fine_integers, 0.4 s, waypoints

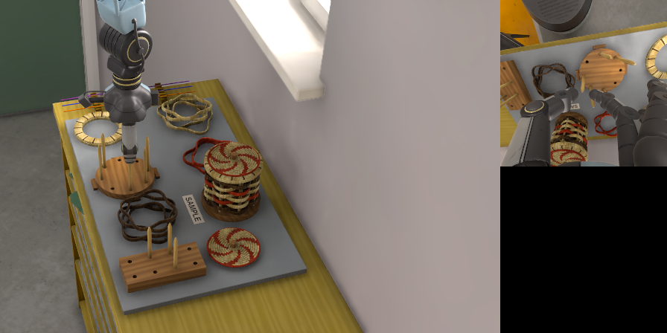R 573 96 156, -1 -2 -100, 31 95 -2, 19, tips 0 -22 176, 30 114 166, 0 20 178, -30 116 164. Base. Camera 118 -1235 1315, 38 66 -65, 89 -45 7
57296,9588,15584,-4933,-30956,293,1880,0,-2165,17555,3034,11386,16557,0,2045,17801,-3034,11560,16435,0,0,0

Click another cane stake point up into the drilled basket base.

57584,10271,16450,-4923,-30830,1025,1936,0,-2176,17508,3034,12422,15723,0,2010,17822,-3034,12415,15696,29,0,-3
